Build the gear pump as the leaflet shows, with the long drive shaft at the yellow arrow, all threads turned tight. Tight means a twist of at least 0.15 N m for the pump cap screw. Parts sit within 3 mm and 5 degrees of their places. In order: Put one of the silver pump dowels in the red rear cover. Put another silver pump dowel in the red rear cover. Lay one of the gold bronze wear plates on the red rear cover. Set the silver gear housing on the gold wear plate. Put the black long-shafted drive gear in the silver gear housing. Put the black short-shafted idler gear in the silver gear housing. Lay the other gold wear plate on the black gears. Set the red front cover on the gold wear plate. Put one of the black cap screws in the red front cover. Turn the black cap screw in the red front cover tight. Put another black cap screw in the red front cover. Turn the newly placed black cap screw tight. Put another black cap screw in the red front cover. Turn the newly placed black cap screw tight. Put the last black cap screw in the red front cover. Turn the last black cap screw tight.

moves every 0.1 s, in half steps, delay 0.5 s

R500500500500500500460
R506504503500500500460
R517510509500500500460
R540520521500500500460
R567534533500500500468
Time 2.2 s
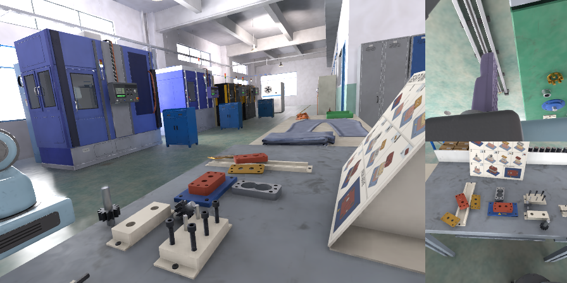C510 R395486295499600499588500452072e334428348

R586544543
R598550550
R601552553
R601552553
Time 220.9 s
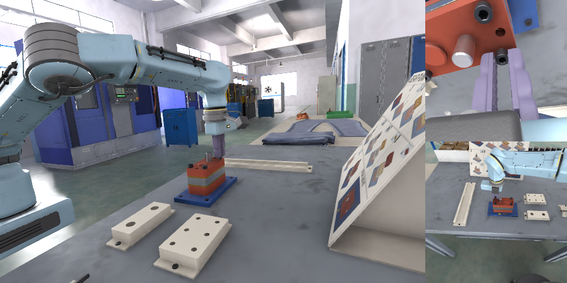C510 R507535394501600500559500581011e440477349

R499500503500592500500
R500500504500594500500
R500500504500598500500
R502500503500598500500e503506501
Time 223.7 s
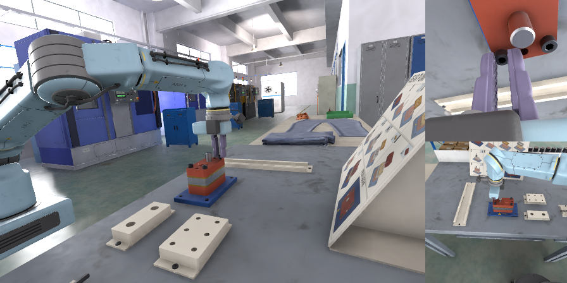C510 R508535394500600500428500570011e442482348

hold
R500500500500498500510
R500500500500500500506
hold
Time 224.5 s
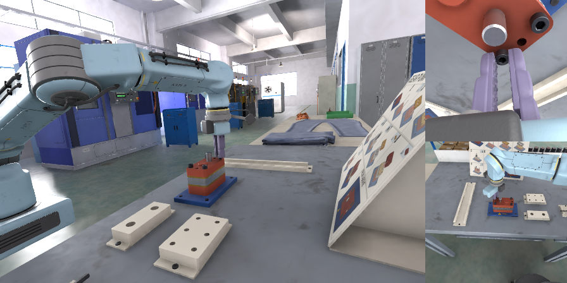C510 R508535394500600500459500591017e442482348

R506496499500434500500
R505494502500416500500e498482513
R505494504500408500500
R501496506500404500500
R501498506500400500500
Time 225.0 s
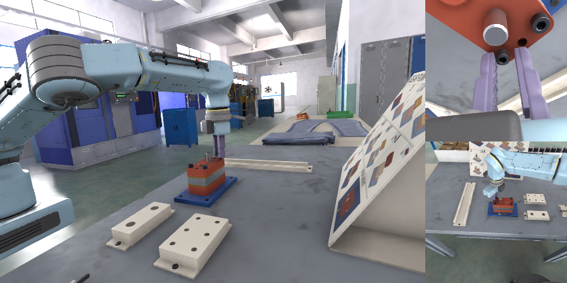C510 R508535393500600500451500587017e442481348

R502498508500400500500
R500498509500400500500
R498500508500402500500
R496500505500400500500
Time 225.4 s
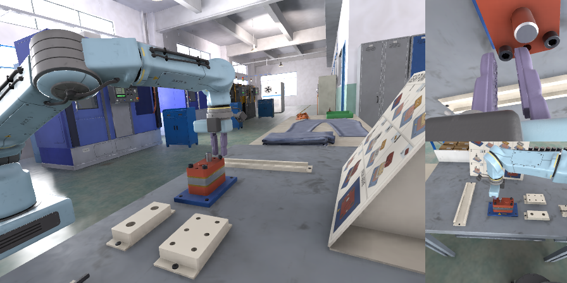C510 R509534394500600500409500541017e442479350

R496500505500400500500e501504497
R496500505500400500500
R493502504500402500500
R492500502500402500500
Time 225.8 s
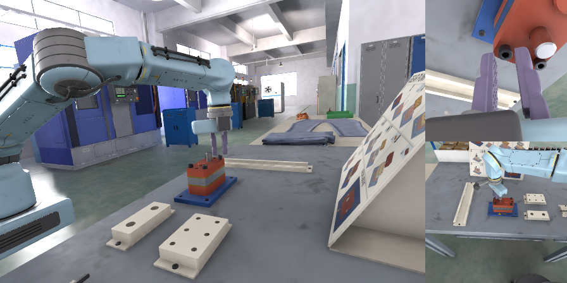C510 R509534396501600500406500467017e442478352

R494500501500402500500
R494500501500402500500
R493500499500400500500
R494500497500400500500
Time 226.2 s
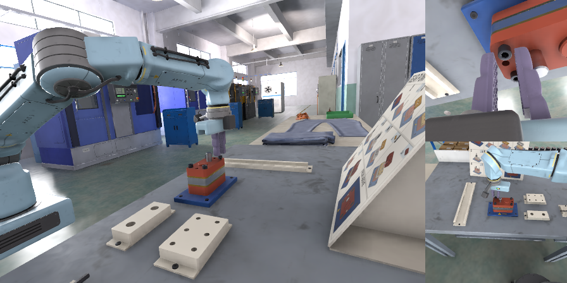C510 R508534397501600500454500411017e442478351

R494500494500400500500e497502490
R494498494500402500500
R496500493500400500500
R497500495500400500500
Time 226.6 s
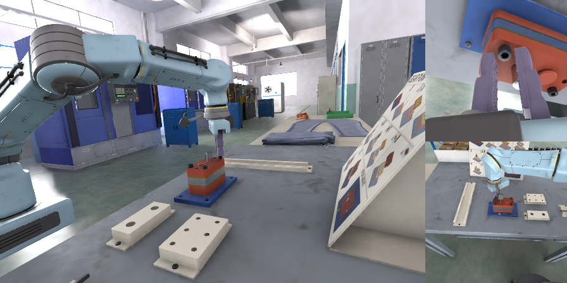C510 R507534397500600500527500404017e441476351

R499500494500402500500
R501500493500404500500
R501500493500406500500
R502504492502406499500e501508493
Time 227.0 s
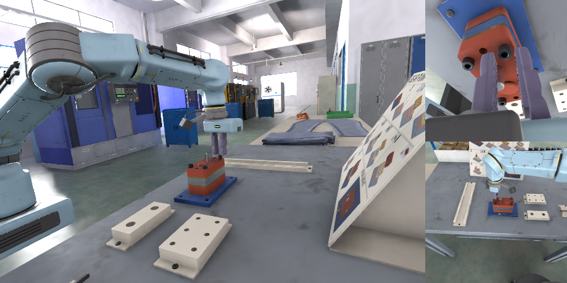C510 R506534396500600500586500448017e440476350

R503506494502408499500
R504508495500418500500
R504506500500436500500
R503504501500464500500
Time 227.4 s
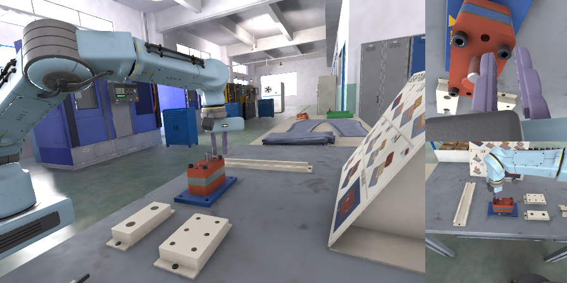C510 R505534395500600499598500519017e439475349

R503502501500486500500
hold
R501500502
hold
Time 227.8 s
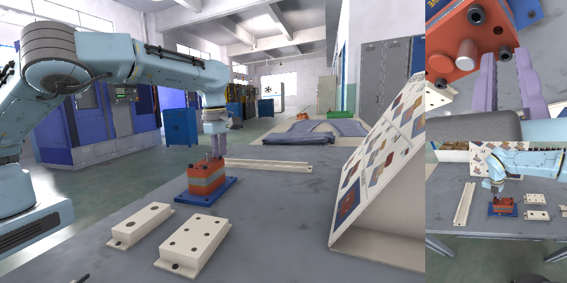C510 R506535394501600500563500578017e440477349

hold
R500500500500502500483
hold
hold
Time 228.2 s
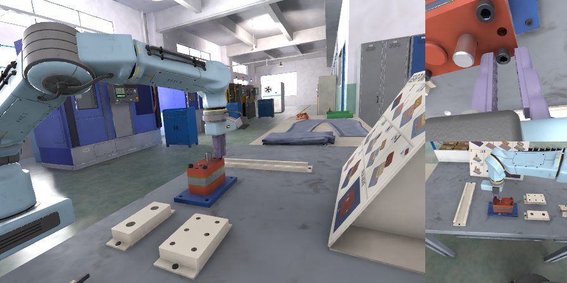C510 R507535394501600500558500581017e440477349

hold
R500500500500504500500
R498500501500526500500
R498500501500552500500
R498500504500574500500e502504499
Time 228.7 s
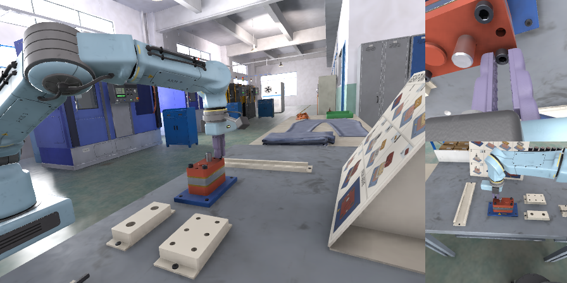C510 R507535394501600500559500581011e440477349

R498500504500588500500
R498500504500594500500
R500500504500596500500
R500500504500594500500
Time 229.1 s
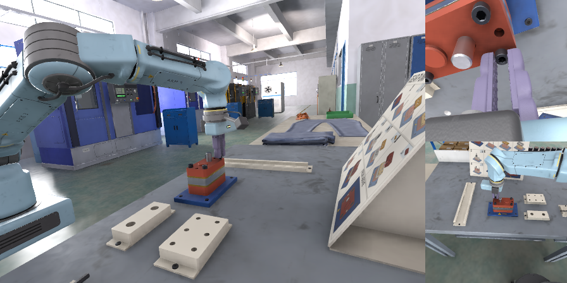C510 R507535394501600500569499572011e440476349

R502500503500596500500e505506502
R502500503500598500500
R505500504500600500500
R505500504500600500500
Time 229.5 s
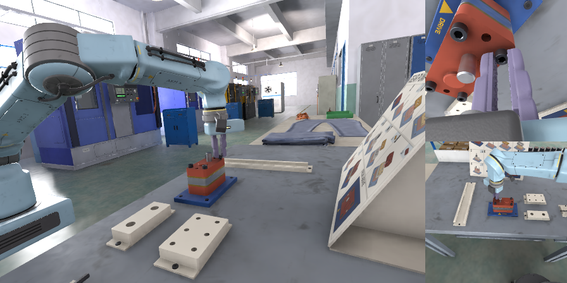C510 R506535395501600500599499514011e440477349

R505500502500600500500
R505500502500600500500
R505500502500598500500e505508502
R506500499500598500500
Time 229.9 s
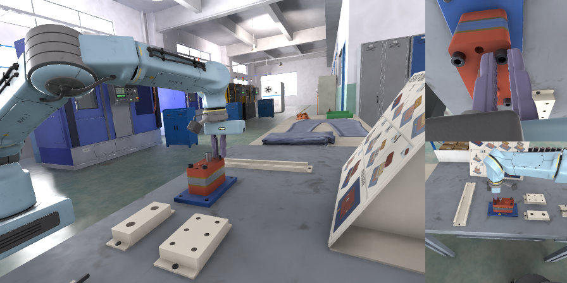C510 R506535396501600500577500436010e441477350

R506500499500600500500
R505500497500600500500
R505500497500600500500
R504500495500600500500e503504501
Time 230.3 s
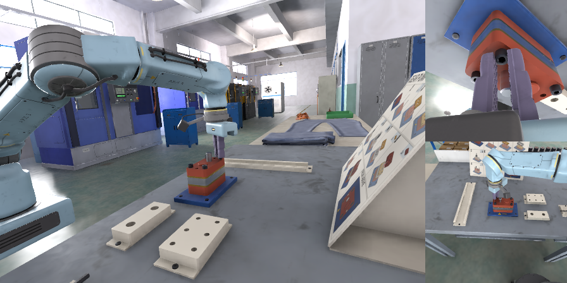C510 R507535396501600500522500402011e441478350

R504500495500598500500
R503500494500600500500
R502500495500600500500e503506498
R502500495500600500500
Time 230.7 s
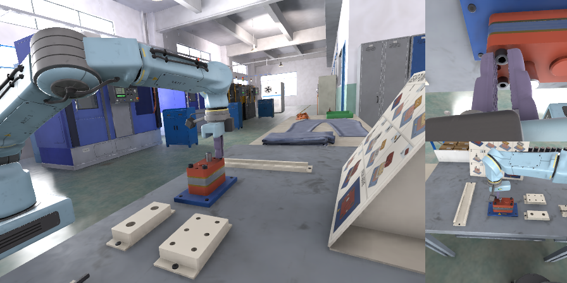C510 R508535396501600500449501414011e442478351

R501500493500600500500
R499500494500600500500
R499500494500598500500
R497500495500600500500e501506493
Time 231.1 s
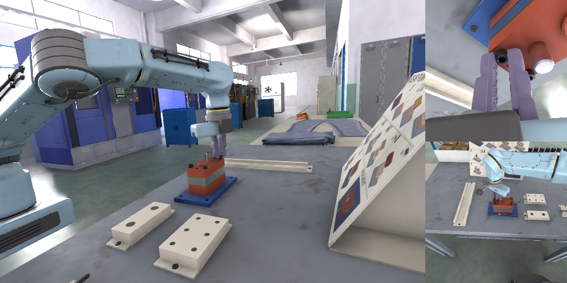C510 R509535396501600500404501472011e442479350

R497500495500592500500
R498500497500576500500
R498500497500552500500
R499500498500524500500
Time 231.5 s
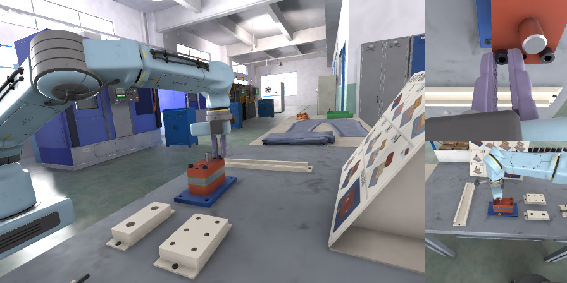C510 R509535395501600500411501545011e442479350

hold
hold
R500500500500498500510
R500500500500498500506
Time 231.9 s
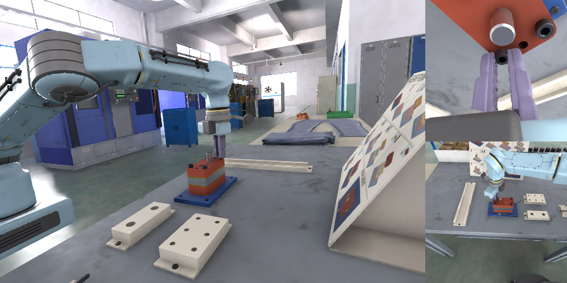C510 R508536394501600500454500589011e442480348

hold
hold
R500500500500496500500
R503498498500474500500
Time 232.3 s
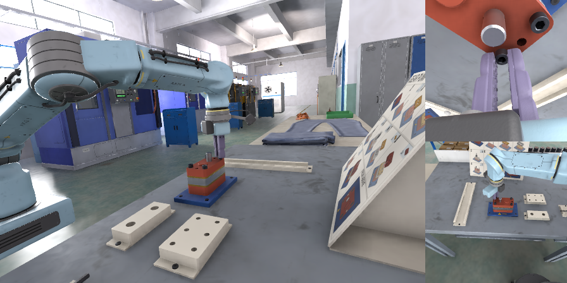C510 R508536394501600500460500592011e442480348

R505496497500448500500
R504494500500424500500
R505494504500410500500
R504496507500406500500
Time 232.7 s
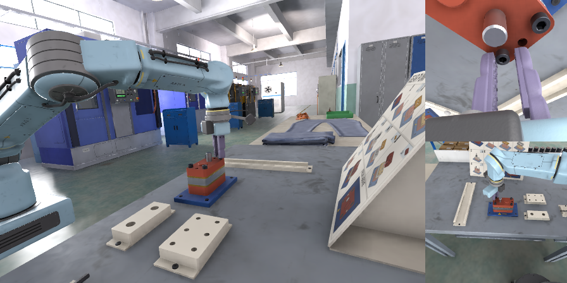C510 R508536394501600500459500591017e441480348

R503498505500402500500e504502507
R501498506500402500500
R499498507500400500500
R499498507500400500500
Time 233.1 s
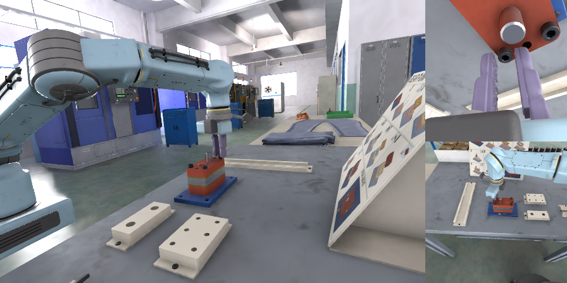C510 R509535394501600500424501565017e442479350

R498500505498400501500
R497500506500402500500
R495500507500400500500e501502497
R493500504500400500500
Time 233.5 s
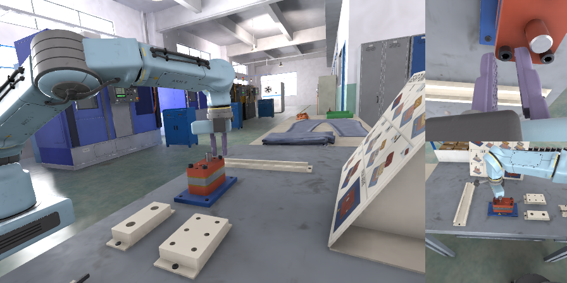C510 R509534395501600500401501487017e442479351

R493500504500400500500
R494500501500402500500
R494500501500402500500
R493500499500400500500
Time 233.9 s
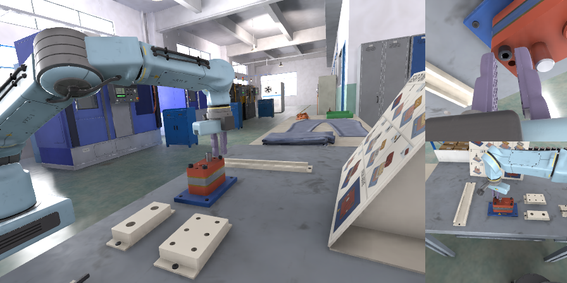C510 R509534396501600500429501430017e442478351

R492500498500400500500
R495500496500402500500e495502491
R495500496500400500500
R494500494500400500500
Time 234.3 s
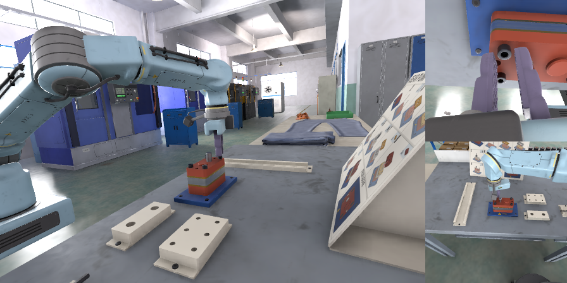C510 R508534397500600500496500400017e441477351

R496500493500402500500
R498500492500402500500
R499500494500402500500
R501500493502406499500e498504492
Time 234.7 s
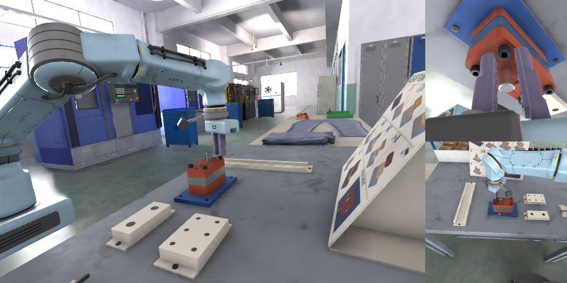C510 R506534396500600500566500425017e441477350

R503502494502404499500
R503504494500406500500
R502506496500412500500
R502506496500424500500
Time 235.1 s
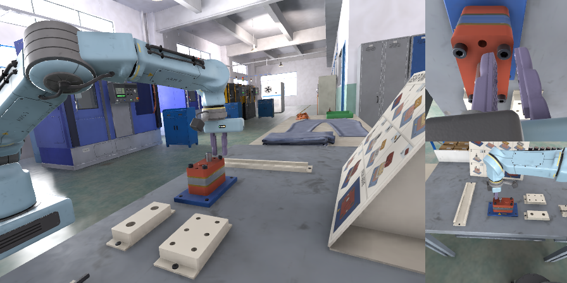C510 R505534395500600500599500490017e440476349

R503506498500446500500
R504502502500474500500
hold
hold
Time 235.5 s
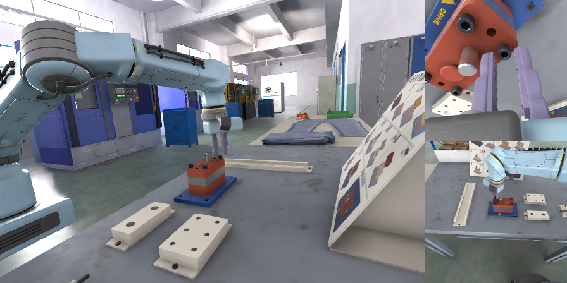C510 R506535394501600500582500558017e440476348

hold
R500500500500500500483
hold
hold
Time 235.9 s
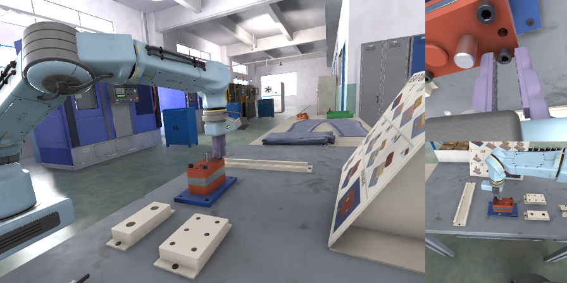C510 R506535394501600500558500581017e440477349

hold
R500502500500514500500
R498502501500538500500
R498502501500562500500e502506496
R499502503500580500500
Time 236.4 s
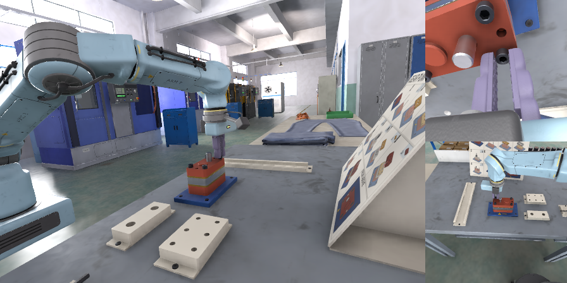C510 R507535394501600500558500581011e440477349

R498502504500592500500
R500502504500594500500
R500502504500596500500
R500502504500596500500e503506501
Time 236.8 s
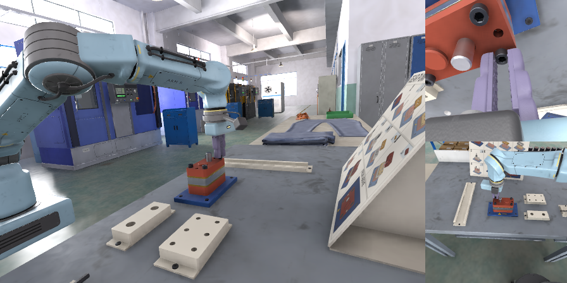C510 R506535394501600500573500568011e440477349

R502502503500598500500
R502502503500598500500
R504502502500600500500
R504502502500600500500e506506503
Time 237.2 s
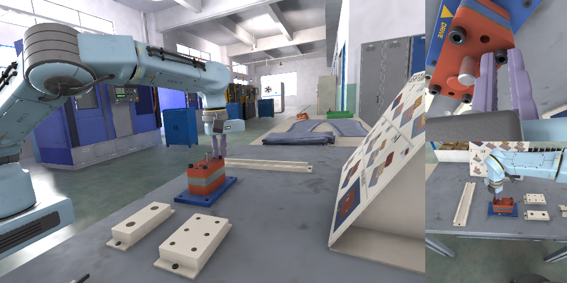C510 R506535395501600500600499507010e440477349

R505502502500600500500
R505502502500598500500
R504502500500598500500
R506502499500600500500
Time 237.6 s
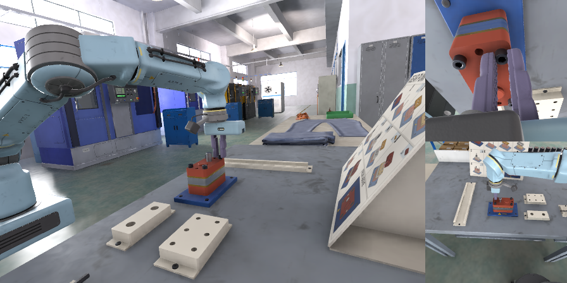C510 R506536396501600500578500438011e441477349

R506502499500602500500e505510502
R505502497500600500500
R505502497501598502500
R504502495501600502500
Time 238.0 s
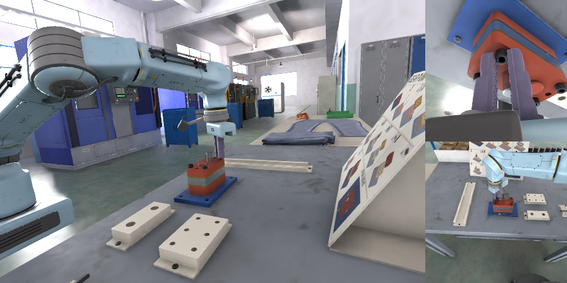C510 R507536396501600500515500401011e441478350

R504502495500598500500
R503502494500598500500
R502502495500598500500e502508495
R502502495500600500500
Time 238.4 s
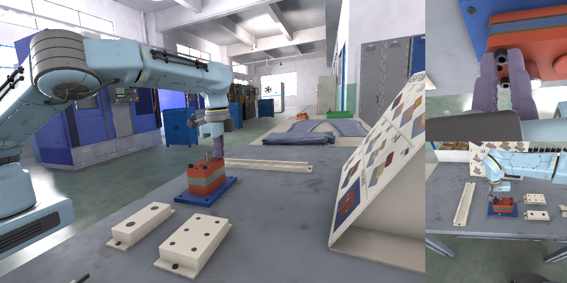C510 R508536396501600500443500418011e442479350

R499502494500600500500
R499502494500600500500
R497502495500600500500
R497502495500598500500e501508493
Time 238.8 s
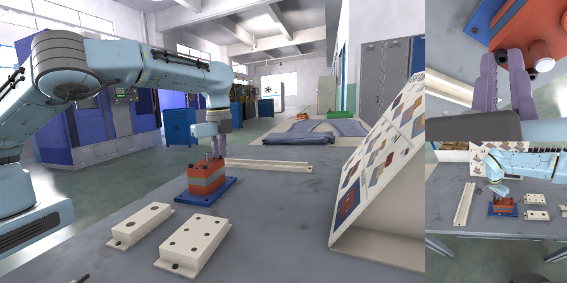C510 R509536395501600500402501478011e442480350

R498502497500586500500
R498502497500568500500
R499502498500540500500
R499502498500514500500
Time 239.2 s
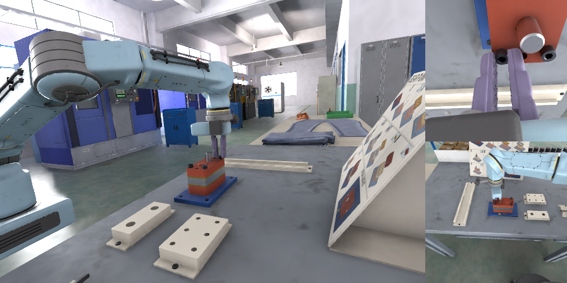C510 R508536394501600500419500559011e442480349

hold
hold
R500502500500500500510
R500502500500500500506
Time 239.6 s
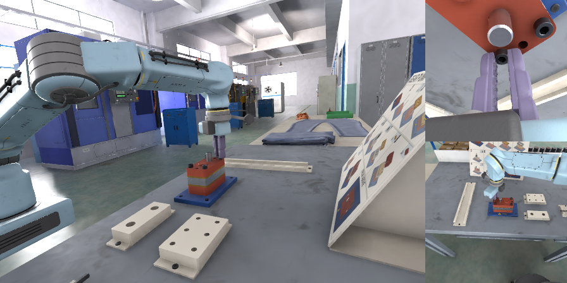C510 R508536394501600500457500590011e442481348

R500502500500498500500
hold
R502500499500488500500
R503498498500462500500
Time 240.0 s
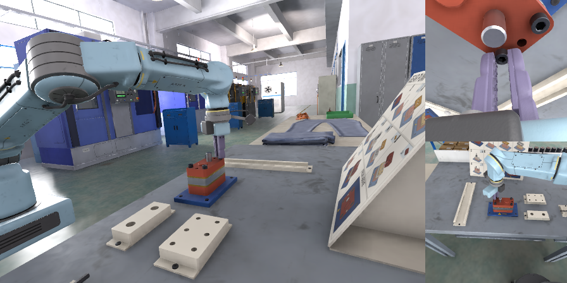C510 R508536394501600500460500592013e442481348

R506496499500438500500
R505494502500420500500
R505494504500408500500
R503496505500404500500e504500507
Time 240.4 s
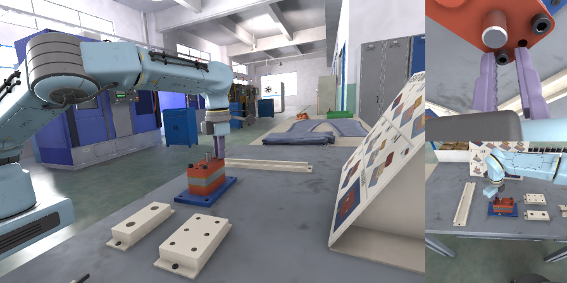C510 R508536394501600500458500591017e442481348

R502496508500400500500
R501498506500400500500
R499498507500400500500
R499500507500402500500
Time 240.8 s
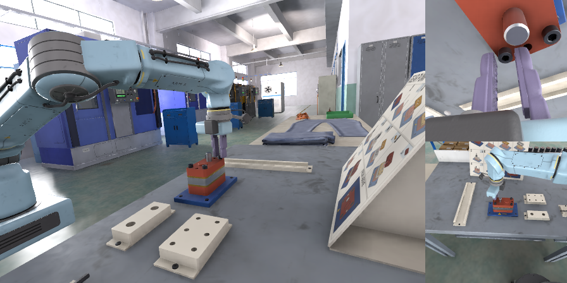C510 R509535394501600500415500552017e442480350

R497500506500402500500
R494500506500400500500e500498500
R494500506500400500500e501502497
R496500505500402500500
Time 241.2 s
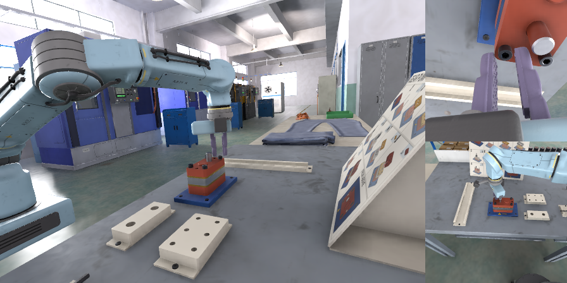C510 R509534395501600500401501489017e442479351

R495500503499402498500
R494500501499400498500
R493500499500400500500
R493500499500400500500
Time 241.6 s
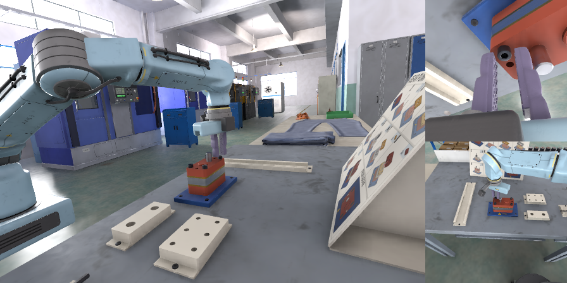C510 R509534396500600501435501424017e442479351

R492500498500402500500e496500493
R493500495500402500500
R494500494500400500500
R497500495500400500500
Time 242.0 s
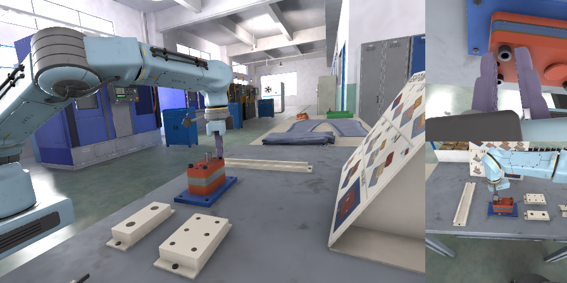C510 R507534397501600500505500400017e441477351

R499500494500402500500
R498500492500402500500
R498500492500402500500e498504492
R501500493500404500500
